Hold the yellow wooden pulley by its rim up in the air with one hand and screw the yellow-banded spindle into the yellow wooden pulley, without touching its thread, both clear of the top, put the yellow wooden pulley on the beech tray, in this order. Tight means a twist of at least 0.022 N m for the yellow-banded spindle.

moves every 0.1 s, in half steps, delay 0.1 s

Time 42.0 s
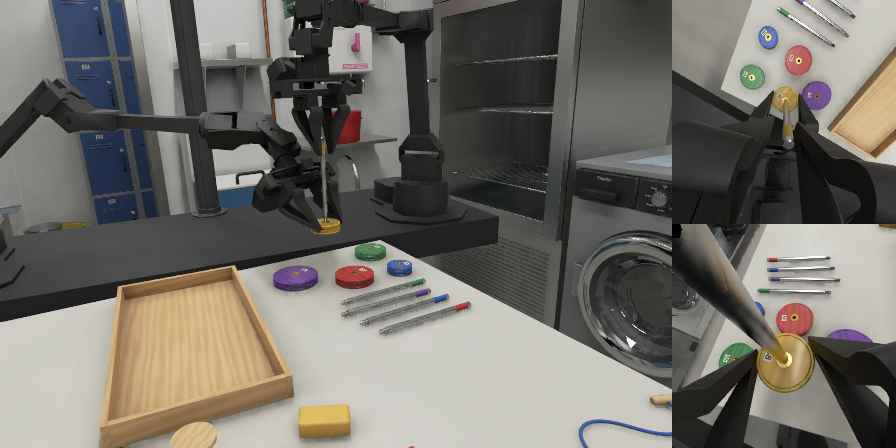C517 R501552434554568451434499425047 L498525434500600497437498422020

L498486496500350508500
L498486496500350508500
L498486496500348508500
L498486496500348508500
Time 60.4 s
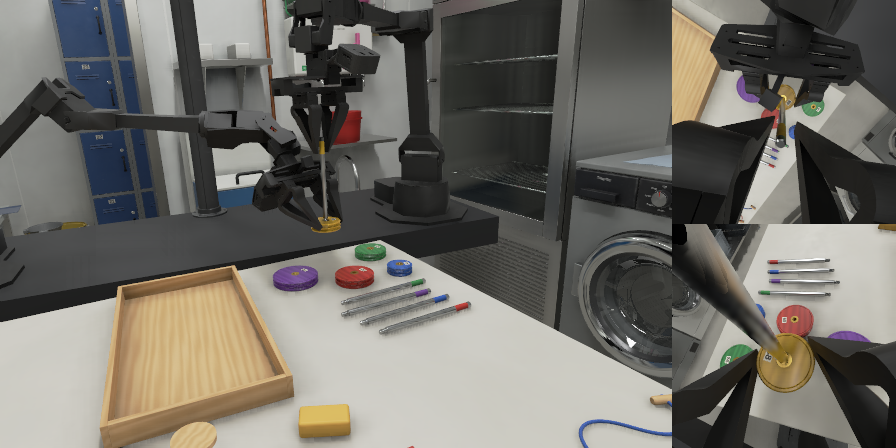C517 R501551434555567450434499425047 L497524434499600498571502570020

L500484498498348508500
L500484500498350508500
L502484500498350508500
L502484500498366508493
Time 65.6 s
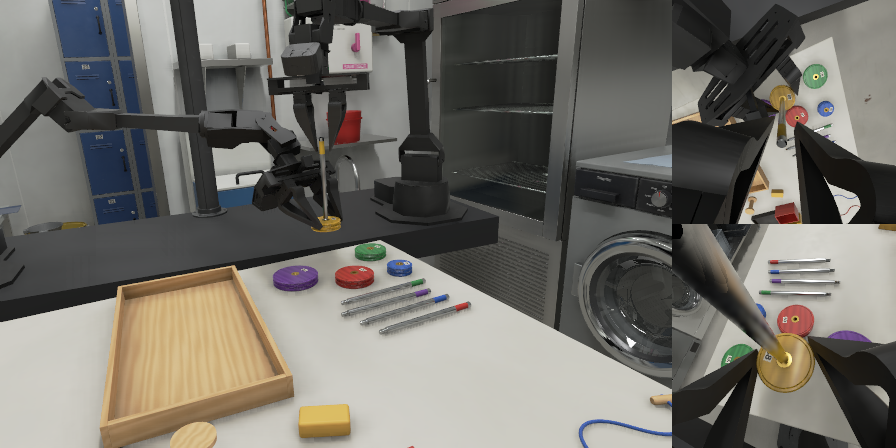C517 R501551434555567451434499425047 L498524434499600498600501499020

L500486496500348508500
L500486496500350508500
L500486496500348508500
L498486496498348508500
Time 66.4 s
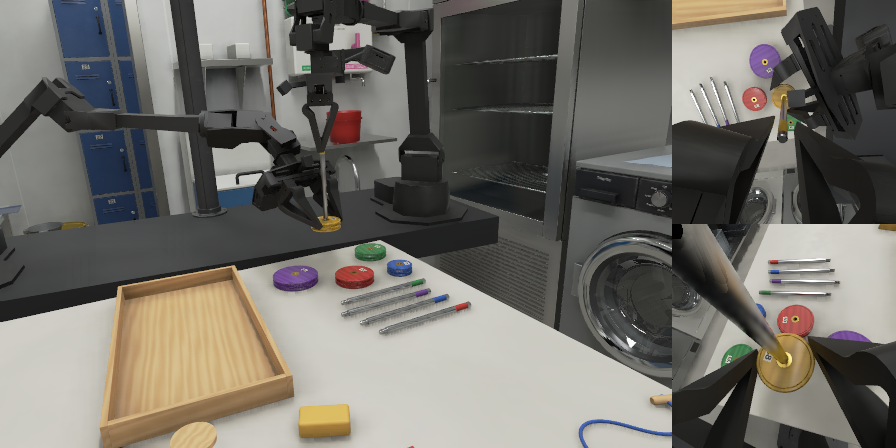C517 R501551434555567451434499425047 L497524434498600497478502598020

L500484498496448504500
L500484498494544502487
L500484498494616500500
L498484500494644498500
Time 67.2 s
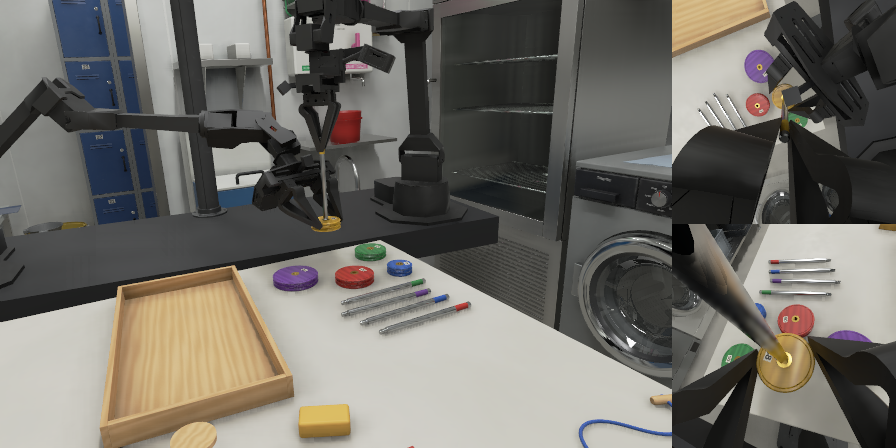C517 R501551434555567451434499425047 L497524434498600497543503590007

L500486500494652498500
L500486498494652496500
L500486498494650496500
L500486498494650496500
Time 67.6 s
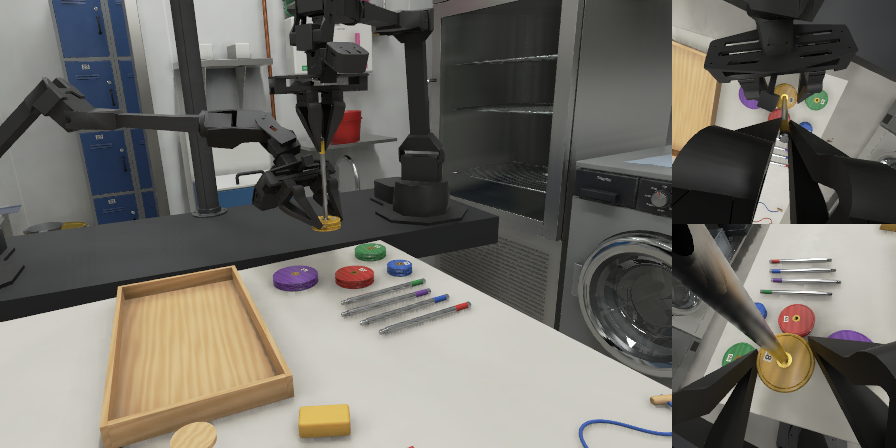C517 R501551435555567451434499425047 L497524434498600498594503533007

L502486496494650496500
L502486496494650496500
L502486494494650496500
L504486494494652496500
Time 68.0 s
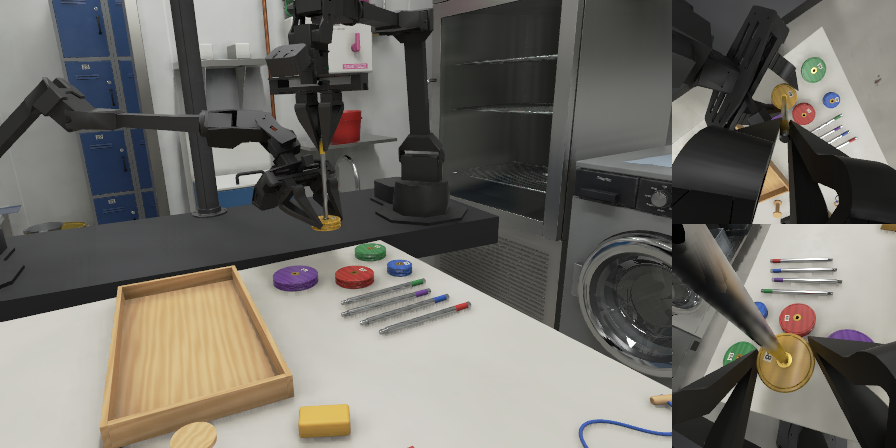C517 R501551435555567451435499424047 L497524434498600498585500447007

L504486494492650496500
L504486494492650496500
L504486494492650496500
L504486494492650496500
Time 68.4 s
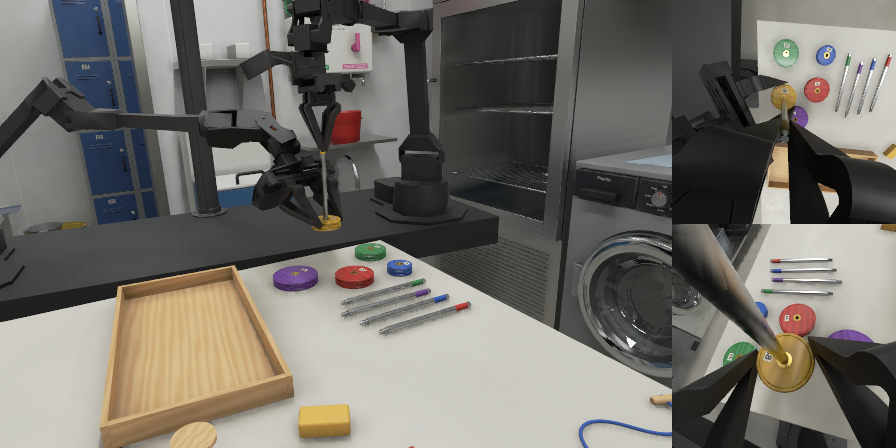C517 R501551435555567451434499424047 L497524434499600498500498400007

L504486494492650496500
L504486494492650496500
L504486494492650496500
L504486496492650496500
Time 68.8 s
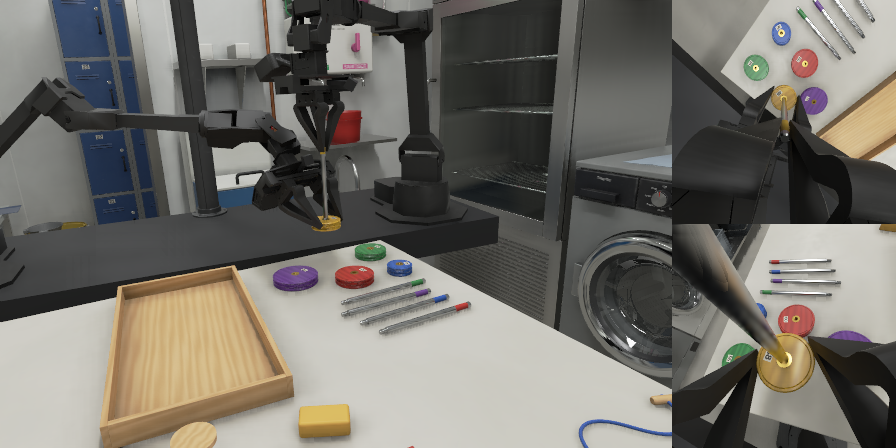C517 R501551434555567451434499425047 L497524434499600497429498429007

L502486496494650498500
L502486498494642498500
L502486498494602500500
hold
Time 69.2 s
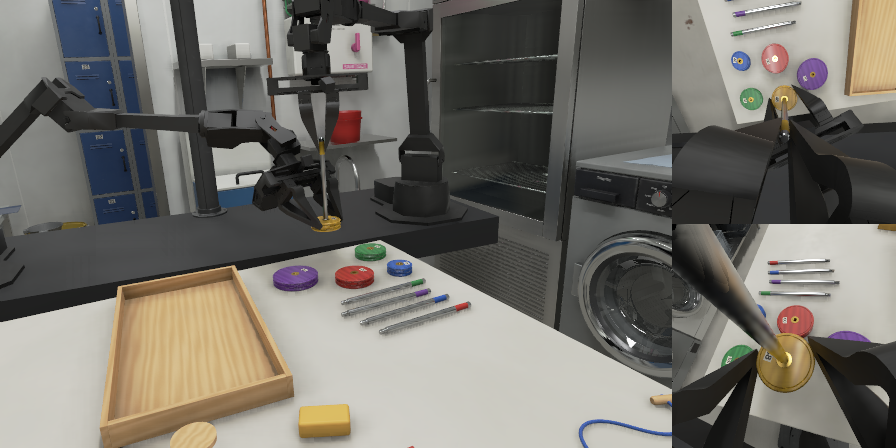C517 R501551434555567450433500425047 L497524434499600497400500510007

L502486500496518502500
hold
hold
L500486500
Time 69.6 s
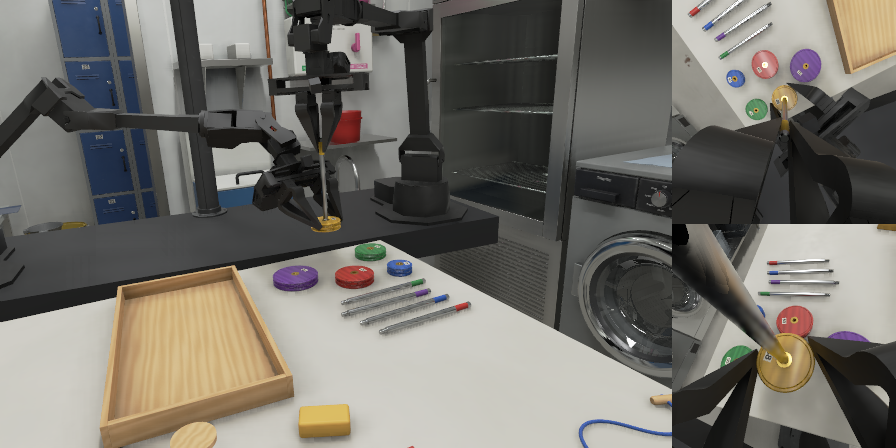C517 R501551434555567450433500426047 L497524433499600496406500533007

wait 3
L500486500498450504517
L502486502498400506513
L502486502500360508500
L502484502500352508500
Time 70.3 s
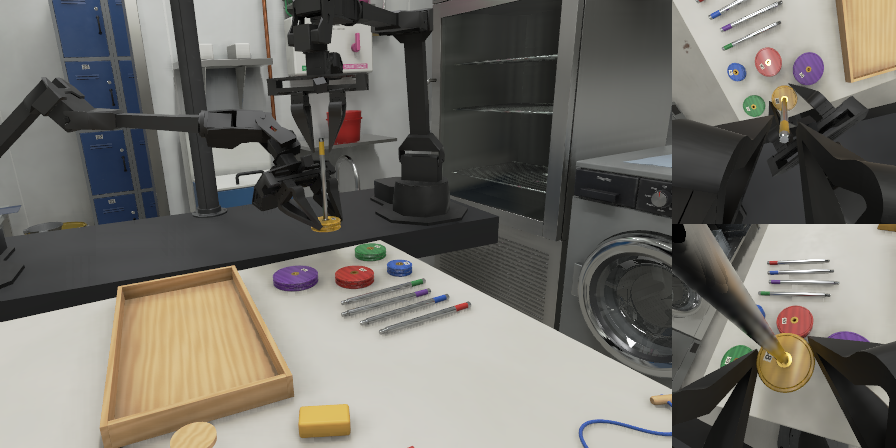C517 R501551434555567450434499425047 L497524433499600496400499499020

L502484502500350506500
L500484502500348506500
L500484500500348506500
L498486496498348508500
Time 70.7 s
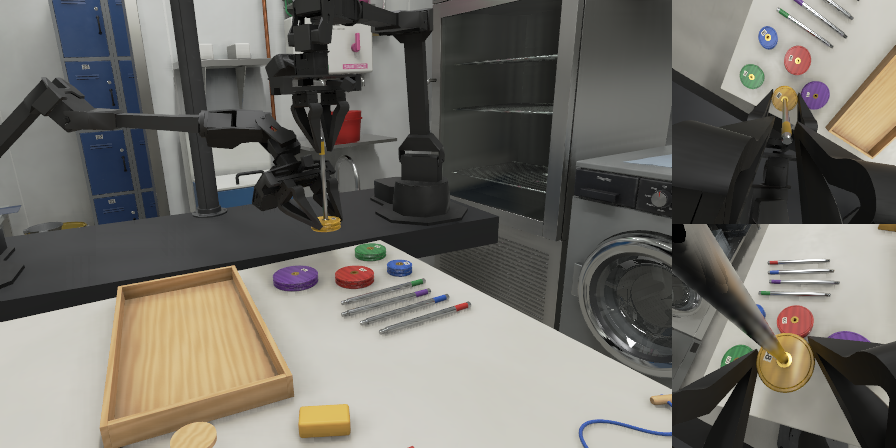C517 R501551434555567451434499425047 L498524434500600497438498422020

L498486496498350508500
L498486496498350508500
L498486496500348508500
L498486496500348508500
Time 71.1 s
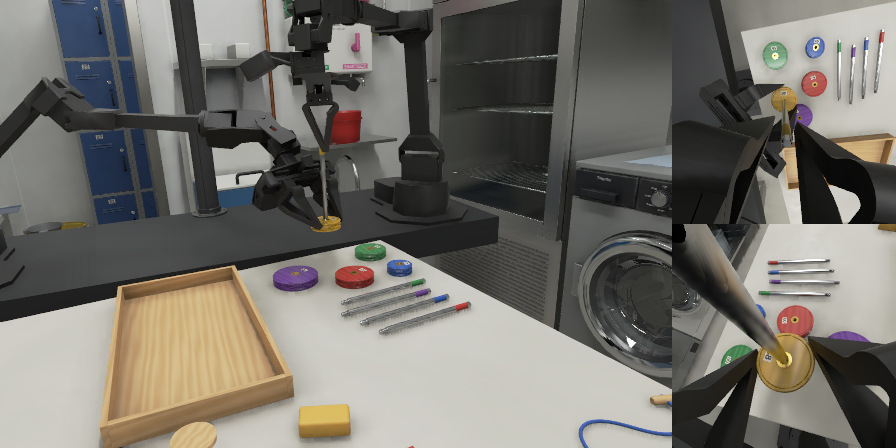C517 R501551434555567451434499425047 L498524434500600497510497401020

L498486496500348508500
L498488496500348508500
L498488496500348508500
L498488496500348508500
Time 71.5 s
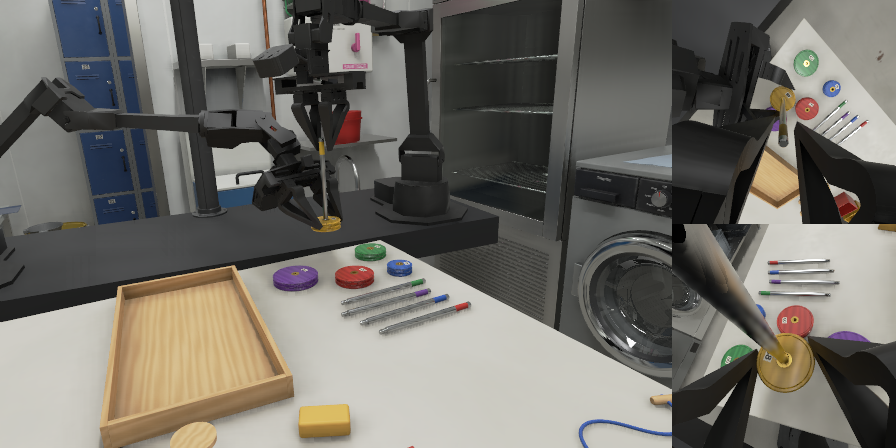C517 R501551434555567451434499425047 L498523434499600498590500456020

L498488496500348508500
L498486496498348508500
L498486494498348508500
L498486496498348508500
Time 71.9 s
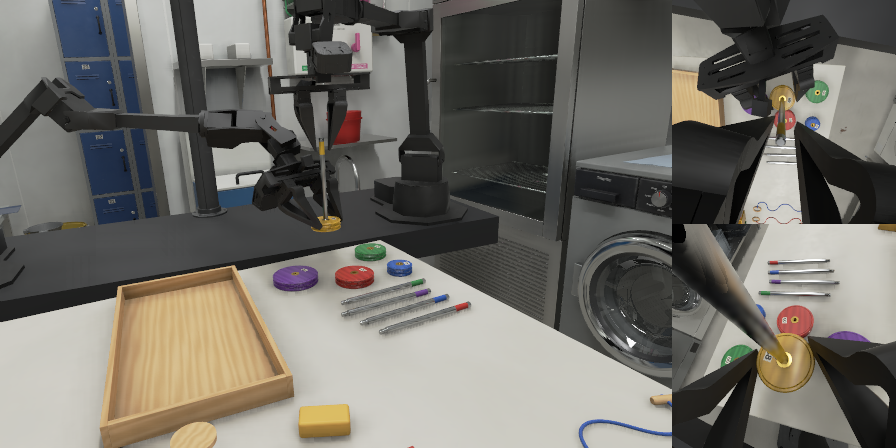C517 R501551434555567451434499425047 L497523434499600498595502533020

L498486496498350508500
L498486496498350508500
L500486496498348508500
L500486498498348508500
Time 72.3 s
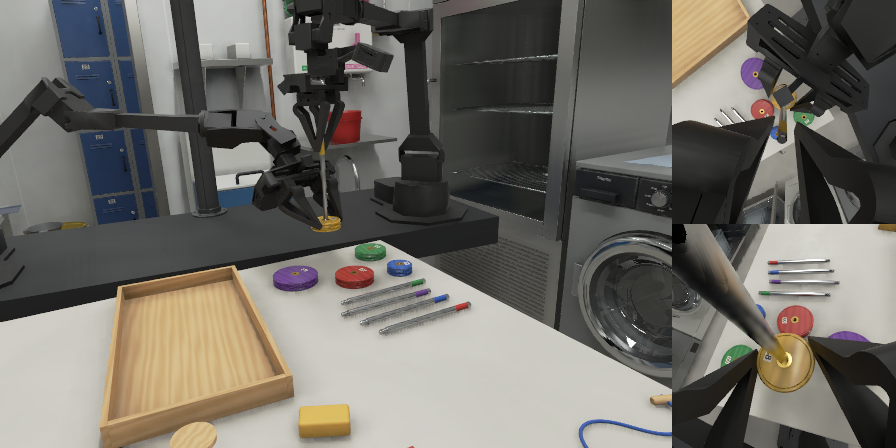C517 R501551434555567451434499425047 L497523434498600497534503594020

L500486498498348508500
L502486498498366506493
L502486500498450504500
L500486500496546500487
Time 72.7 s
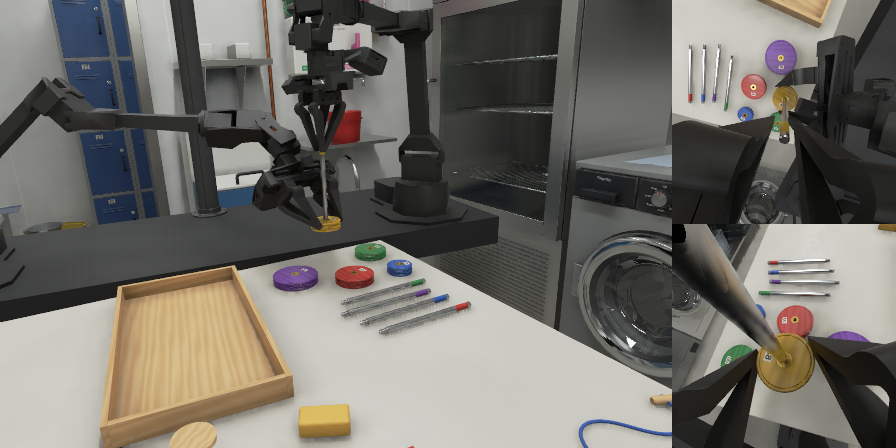C517 R501551434555567451434499425047 L497523433499600497442502582013

L500486502494616498500
L500486502494644498500
L502486500494650498500
L502486500494652498500
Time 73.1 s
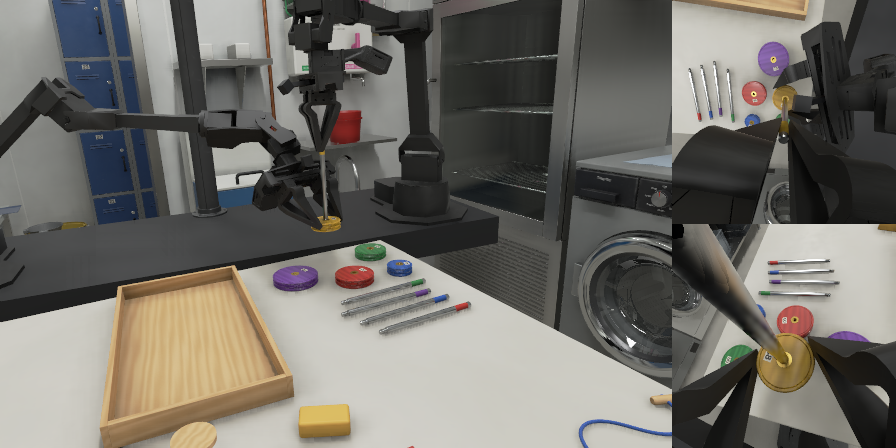C517 R501551434555567451434499425047 L497523433498600497500503600007

L502486500494650496500
L502488500494650496500
L502488500494650496500
L502488500494652496500
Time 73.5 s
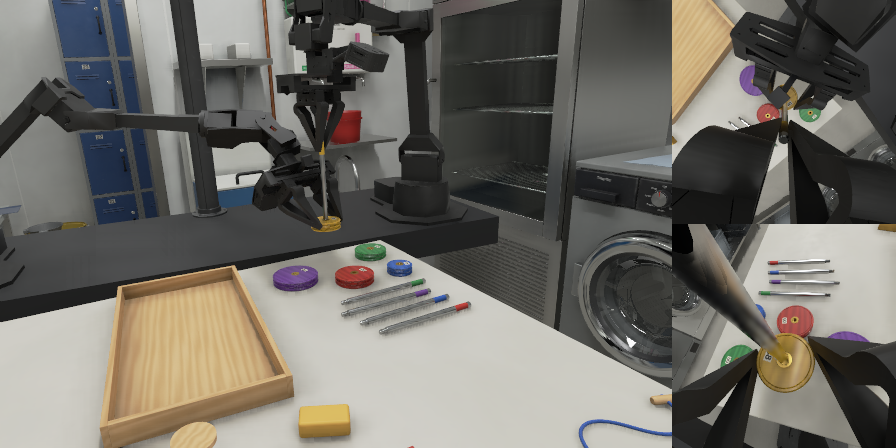C517 R501551434555567450434499425047 L497523433498600497578503562007

L502488500494652496500
L502488498494652496500
L502486498494652496500
L500486498494650494500
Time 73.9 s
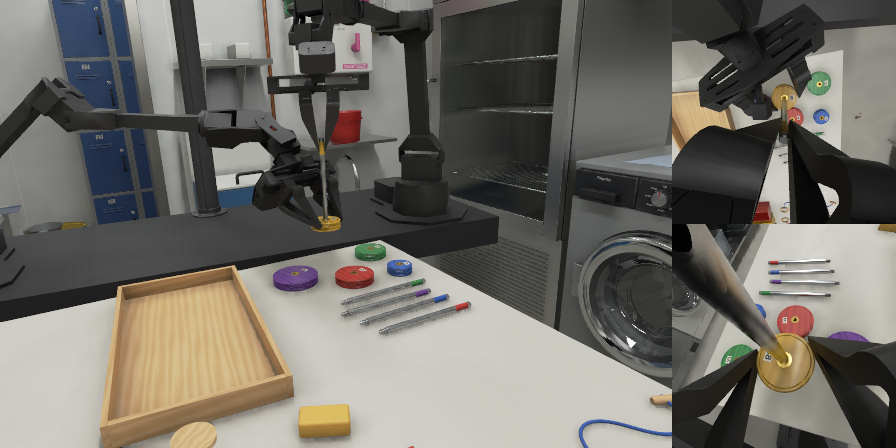C517 R501551434555567451434499425047 L497523434498600497599502489007

L500486498494650494500
L500486496494650496500
L500486494494652496500
L500486494494652496500
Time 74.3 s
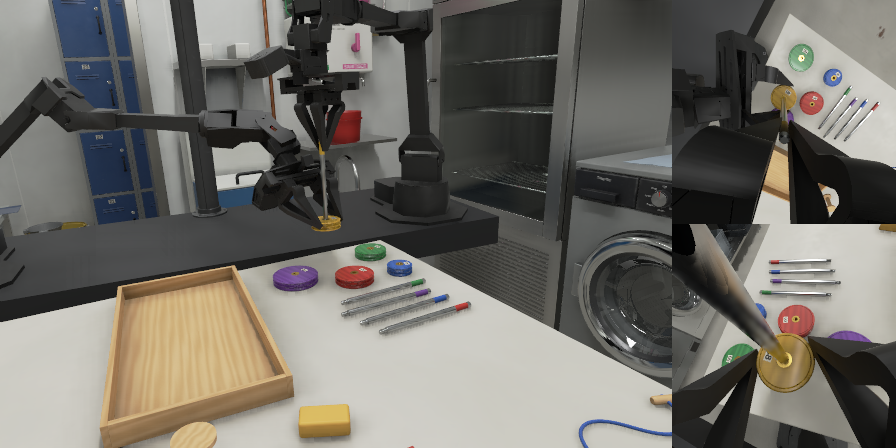C517 R501551434555567451434499425047 L497524434499600498554499416007

L500488494494652496500
L500488494494652496500
L500488494494650496500
L500488494492650496500
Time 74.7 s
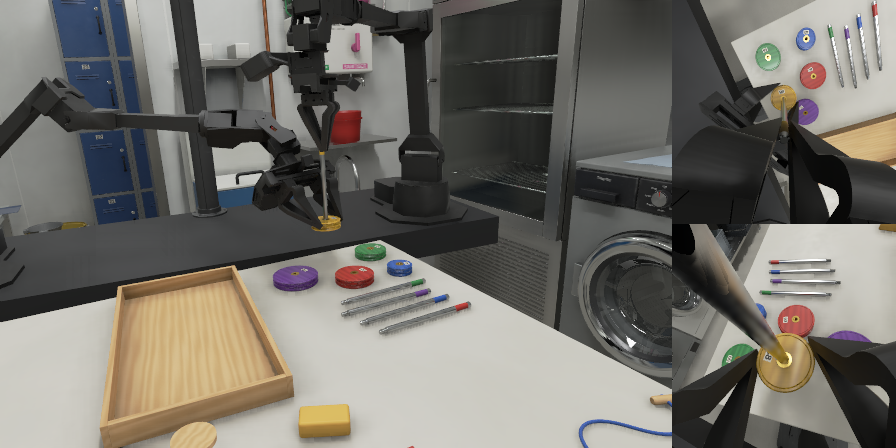C517 R501551434555567451434499425047 L497524434499600498467498406007

L502488494492652498500
L502488496492652498500
L502488498494652498500
L502488500494642498500
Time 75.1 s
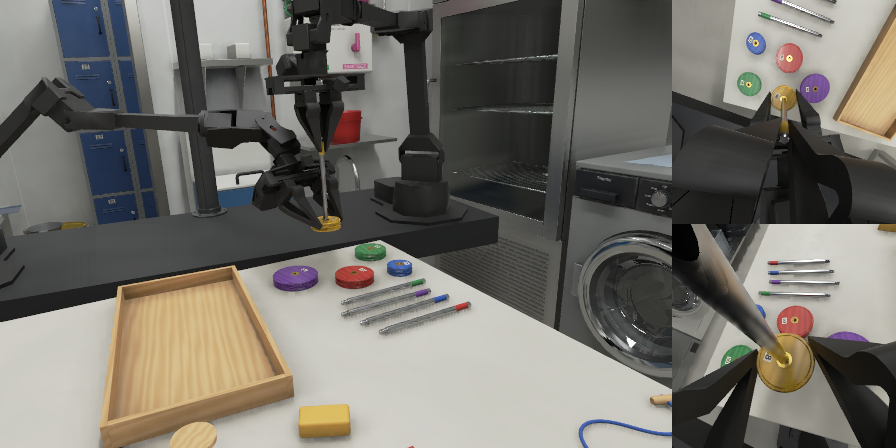C517 R501551434555567451434499425047 L497524433499600496403499478007

L504488500496600498500
L504486500496552500500
hold
hold
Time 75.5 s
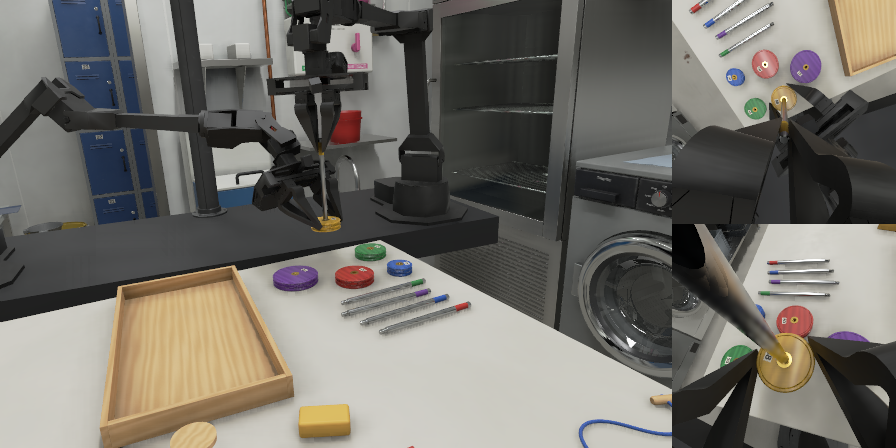C517 R501551434555567451433499425047 L497524433499600496405500531007

L504486500498452504517
L504486498498402506513
L504488498498360508500
L504488500500350508500
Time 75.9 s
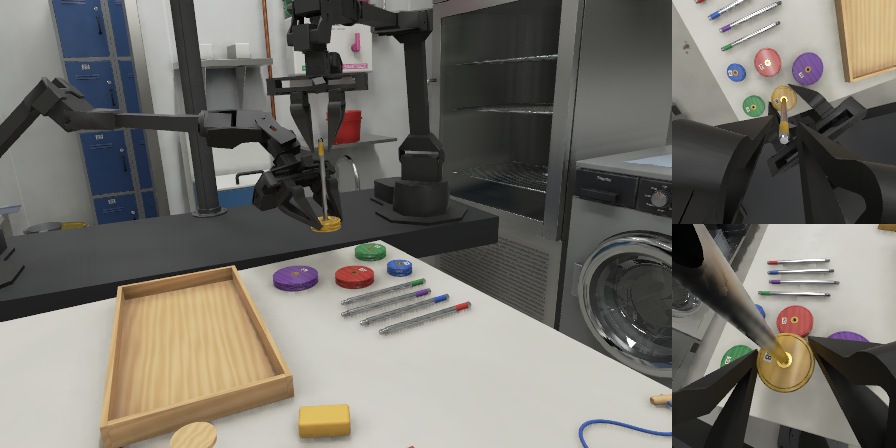C517 R501551434555567451434499425047 L497524433499600496400499500020

L502488500500348508500
L502486500500348506500
L502486500500348506500
L502486500500348506500
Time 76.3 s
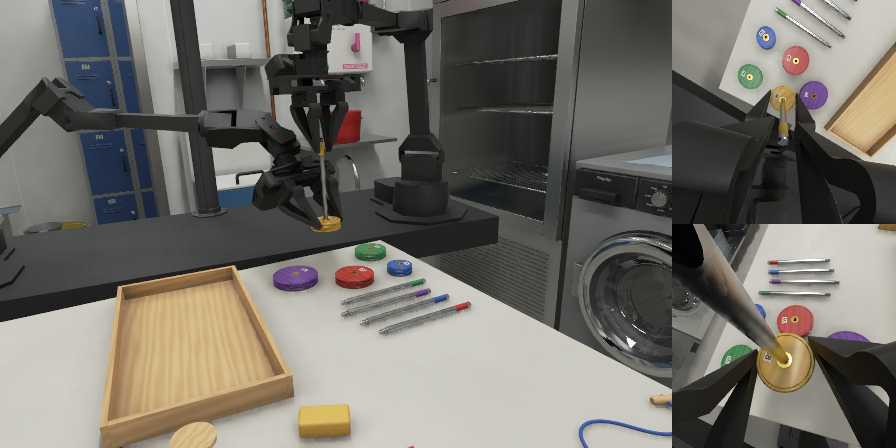C517 R501551434555567451434499425047 L497524433500600497438497422020

L500486498500348508500
L498486496500348508500
L498486496500350508500
L498486496500350508500
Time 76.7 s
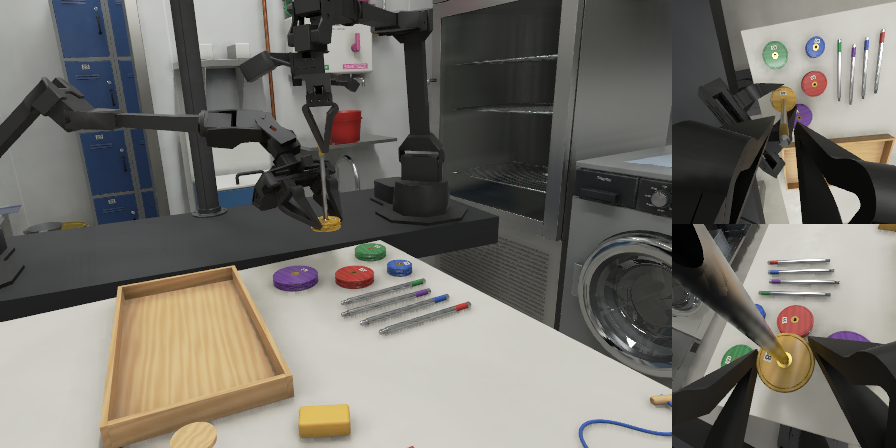C517 R501551434555567451434499425047 L497524434500600498522498403020

L498486496500348508500
L498488496500348508500
L498488496500348508500
L498488496500348508500
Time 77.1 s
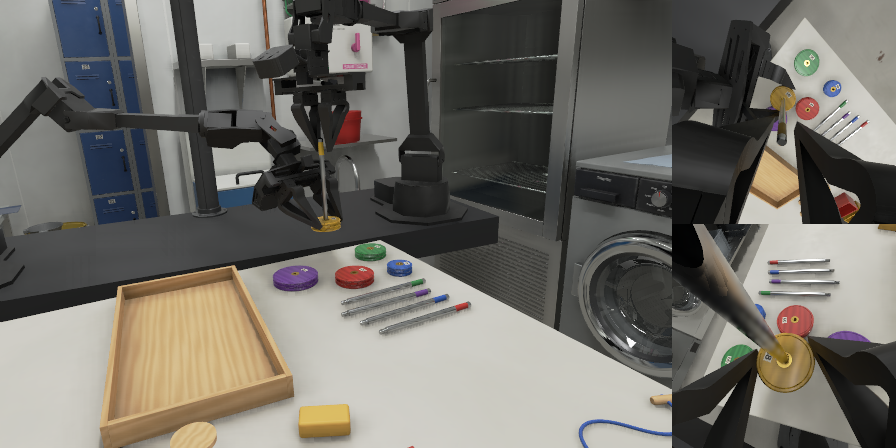C517 R501551434555567451434499425047 L497524434499600498590500456020

L498488496500348508500
L498488496498348508500
L500488496498348508500
L500488498498348508500
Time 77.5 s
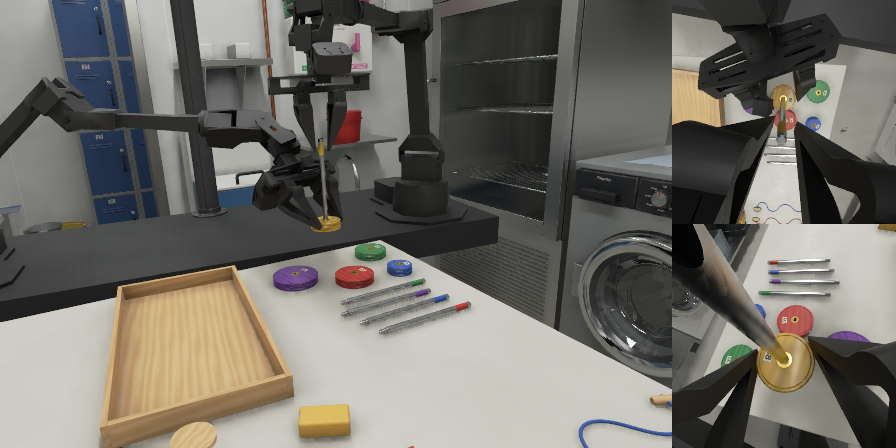C517 R501551434555567451434499425047 L497524434498600498590502543020

L502488498500350508500
L502486498500350508500
L502484500500348508500
L502484500498348508500
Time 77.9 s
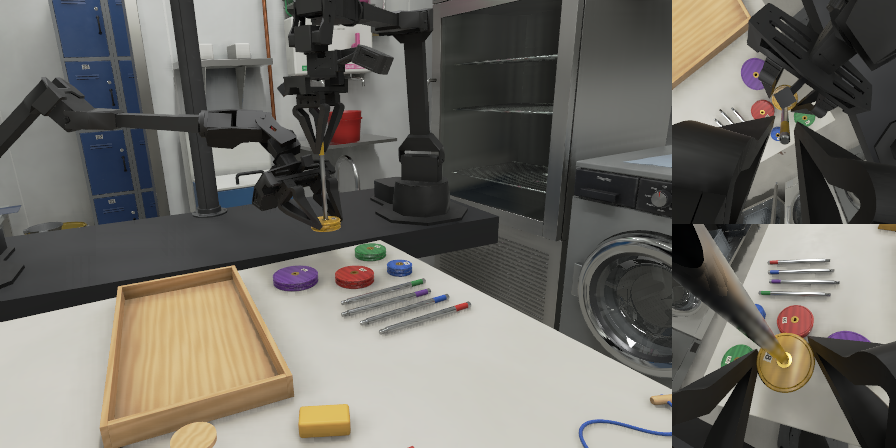C517 R501551434555567451434499425047 L497524433498600498534503594020

L500484500498348508500
L500482500498366506493
L500482500496450504500
L500482502494544500492
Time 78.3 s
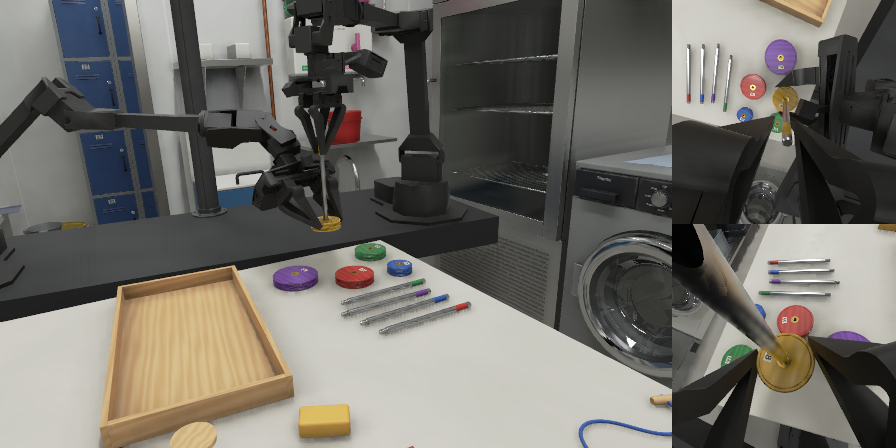C517 R501551434555567451434499425047 L497524433498600497442501582013

L500482502494616498500
L500482500494644498500
L502482500494650498500
L500482500494652498500
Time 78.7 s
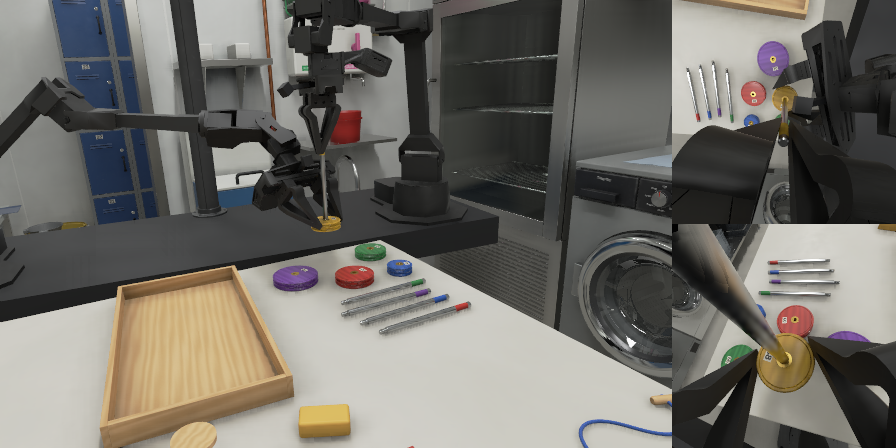C517 R501551434555567451434499425047 L497524433499600497500503600007

L502482498494650498500
L500482498494652498500
L500482498494650498500
L500482498494650498500
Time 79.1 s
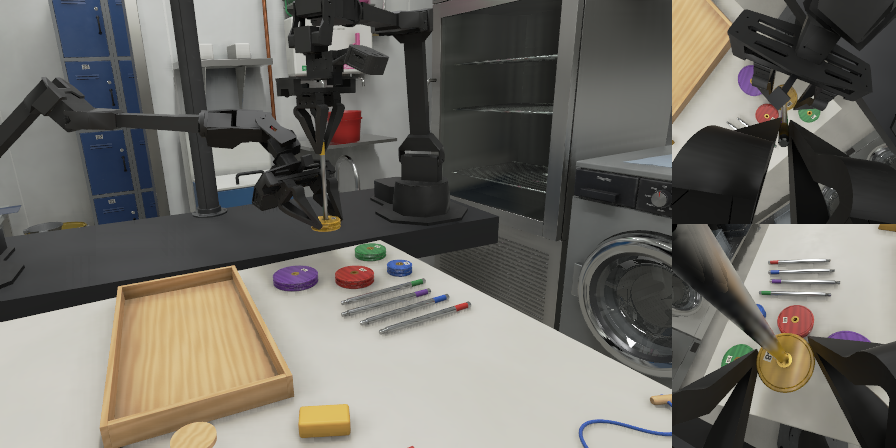C517 R501551434555567451434499425047 L497524434499600498571502571007

L500484496494650498500
L498484496494652498500
L498484496494652498500
L500484496494652498500
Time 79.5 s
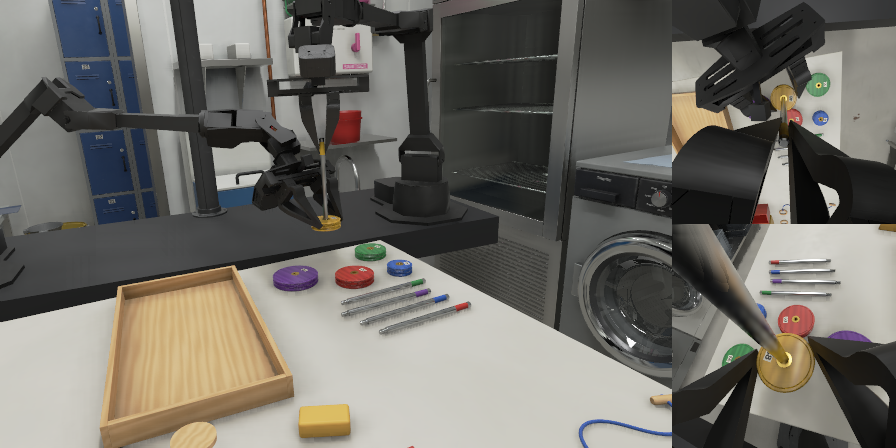C517 R501551434555567451434499425047 L497524434499600499598501478007

L500484496492652498500
L500484496492650498500
L500484496492650496500
L500484496492650496500
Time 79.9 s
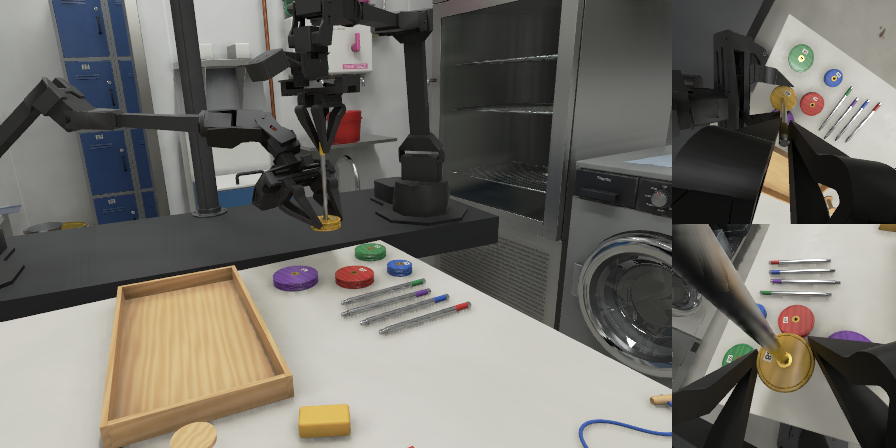C517 R501551434555567451434499425047 L497524434499600498544499410007

L500484496492652498500
L500484496494652498500
L500484496494652498500
L500484496492650498500
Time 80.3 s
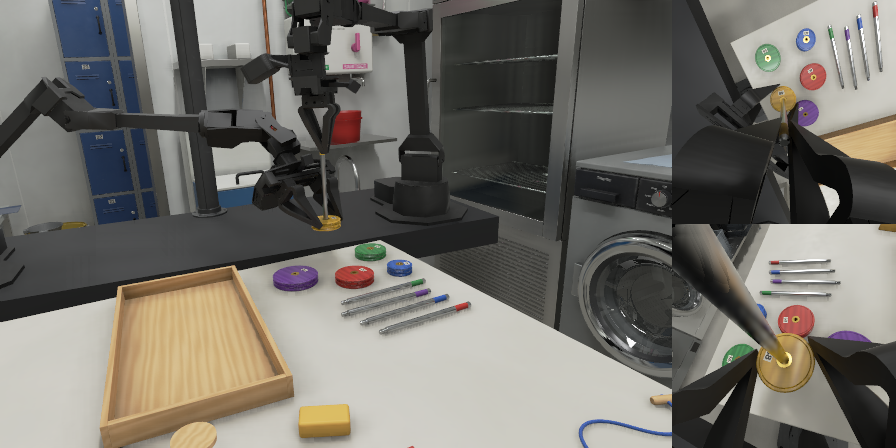C517 R501551434555567451434499425047 L497524434500600498457498410007

L500484496492650498500
L500484496492652498500
L500484498494652498500
L500484500494644498500
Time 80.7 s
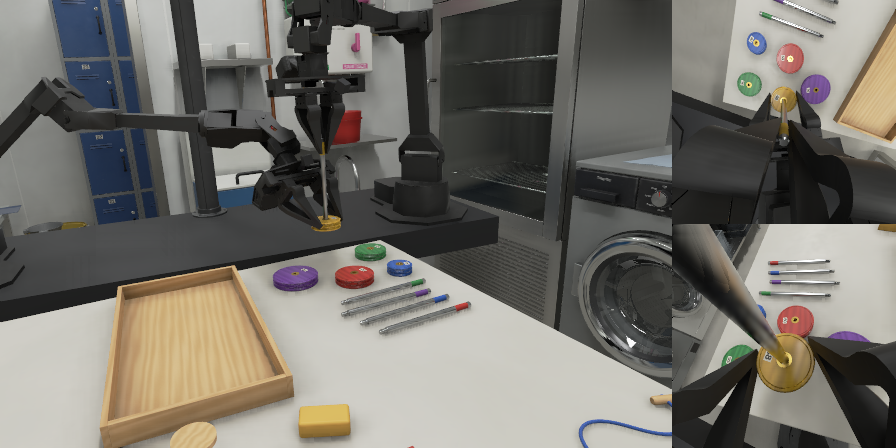C517 R501551434555567450434499425047 L497524433500600497403499477008

L500484500494602500500
hold
L502484500496518502500
hold
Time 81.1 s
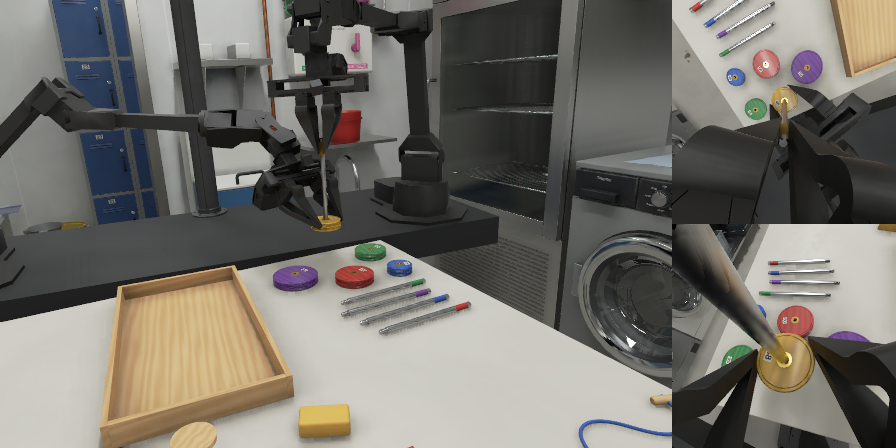C517 R501551434555567451433499425047 L497524433499600497405501531007

hold
L502484502498452506517
L502484502498402506513
L502484502498360508500
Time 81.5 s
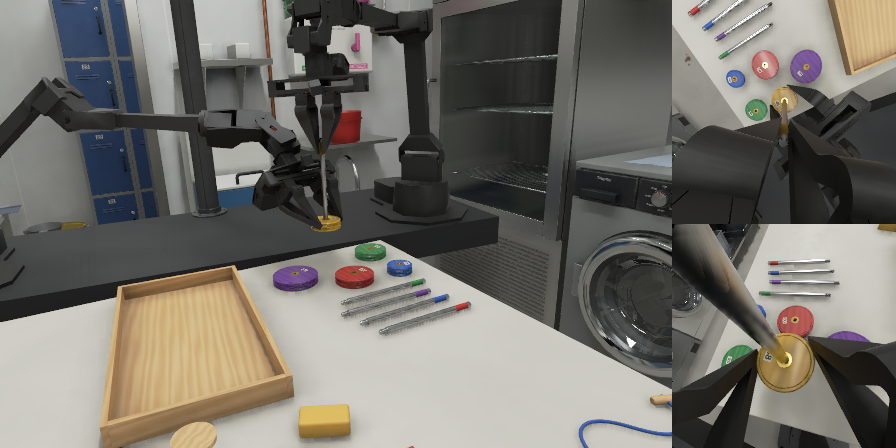C517 R501551434555567451434499425047 L497524433499600497404500528019

L502484502498350508500
L502484502498350508500
L502484502500366506493
L500484502498448504500
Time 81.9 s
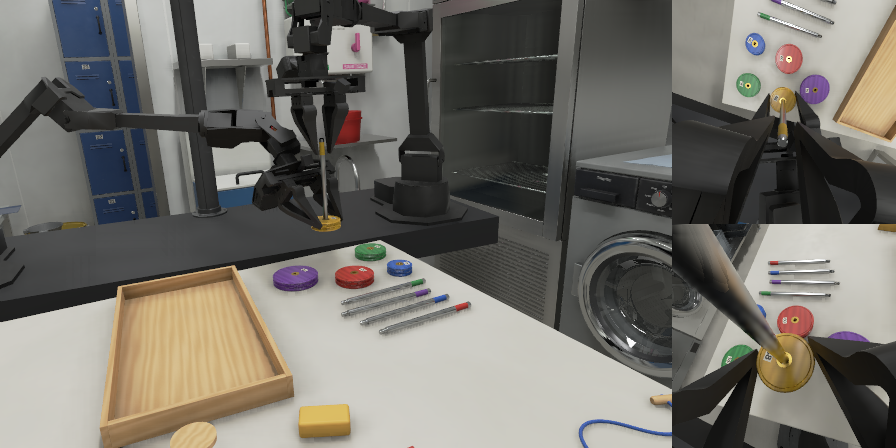C517 R501551434555567451434499425047 L497524433500600496422497438014

L500484502496544500492
L500484500494616498500
L500484500494646498500
L498484500494652498500
